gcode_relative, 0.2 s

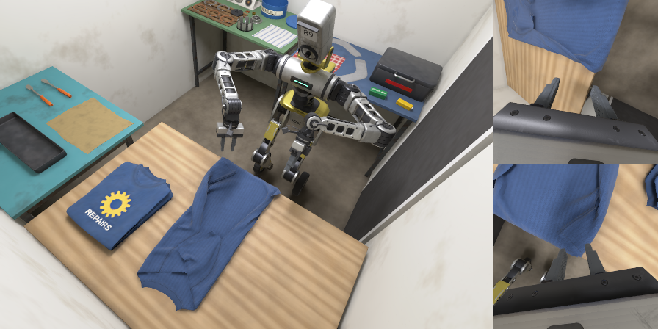R 574 -106 932, 24 7 -97, 69 -72 12, 35. L 514 175 961, 53 0 -85, -85 0 -53, 60. Base. Camera 1203 326 1841, -53 -28 -80, -55 83 8

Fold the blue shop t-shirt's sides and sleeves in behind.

M100 (base) -14.3 0.0 0.0
